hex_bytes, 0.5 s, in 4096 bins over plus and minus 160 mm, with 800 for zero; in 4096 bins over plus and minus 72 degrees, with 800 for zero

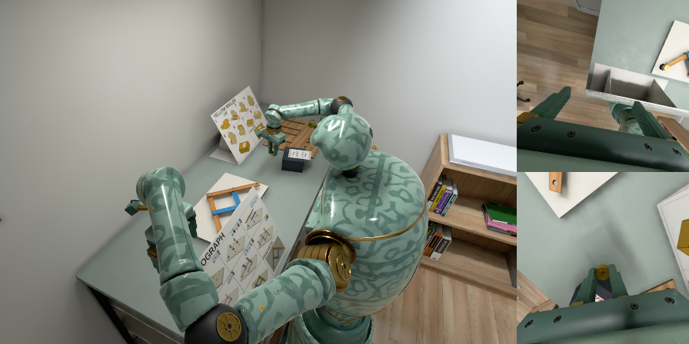R 78 813 1165, 0 100 1, -71 -1 71, 22. L -191 592 424, 0 100 0, 43 0 90, 110. Base. Camera 937, 0 63 78, 100 -1 0

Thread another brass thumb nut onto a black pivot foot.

EB473F8088037FA681FFF800800800800800800000800800800
